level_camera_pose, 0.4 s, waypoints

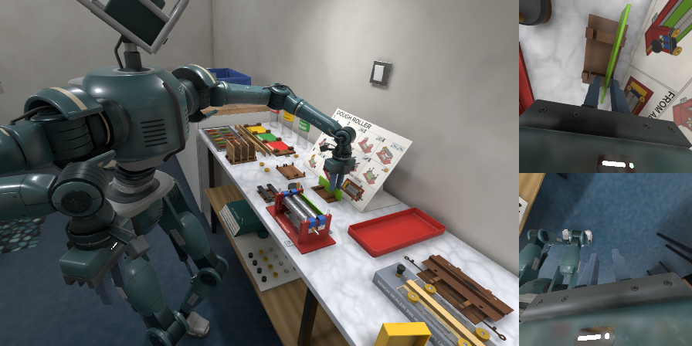R -237 423 332, 1 100 1, -16 1 -99, 25. L 318 548 923, 0 100 -1, 91 0 41, 20. Base. Camera 597, 2 48 88, 100 -4 0
R441606333501600501484501401025 L580637481500600499591500541020 B500500500

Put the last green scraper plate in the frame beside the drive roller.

L580637481500600499591500541000
